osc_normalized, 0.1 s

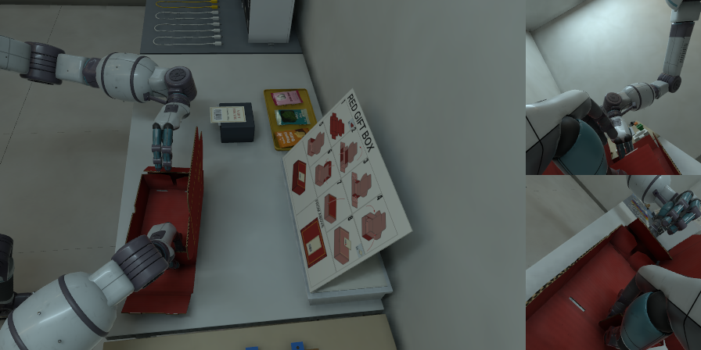R 704 -149 25, 24 -1 -97, 7 100 1, 0, tips 21 47 154, 30 65 153, 6 65 155. L 687 76 146, -9 -71 -70, 7 69 -72, 51, tips 21 -22 153, 30 -94 155, 5 -94 154. Base. Camera 799 -627 953, 14 62 -77, 99 -13 8

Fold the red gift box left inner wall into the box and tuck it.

[0.000, 0.000, 0.000, 0.000, 0.000, 0.000, 1.00, 0.000, 0.000, 0.000, 0.000, 0.000, 0.000, 0.000, 0.000, 0.000, 0.007, 0.082, 0.033, 0.000, 0.000, 0.000, 0.16, 0.000, 0.000, 0.000, 0.000, 0.000, 0.000, 0.000, 0.000, 0.000, 0.000, 0.000, 0.000]
